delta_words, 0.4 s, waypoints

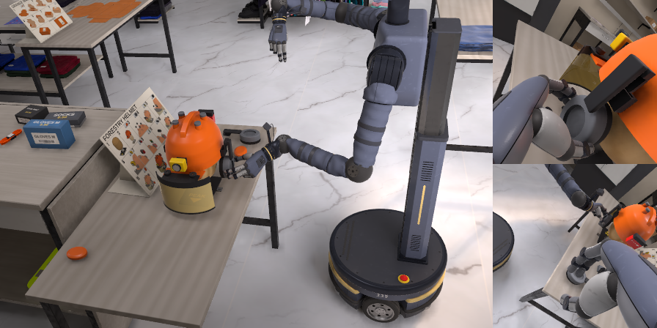R 87 835 1956, 3 100 4, -18 4 -98, 34, tips 15 22 125, 23 71 126, 7 71 126, -10 40 66, -22 39 59. L -155 1044 1454, -92 31 23, 23 -2 97, 64, tips 15 -5 125, 24 -84 125, 7 -84 125, -10 -43 56, -22 -42 51. Base. Camera 1163, -5 58 81, 100 9 0

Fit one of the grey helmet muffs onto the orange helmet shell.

R right 0 tipaway 0 open 1t500500500i500500499m499500500r500500499l500500499 L left 10 down 2 away 4 close 15t504453489i498525496m500525493r500500500l501501500 B500500500
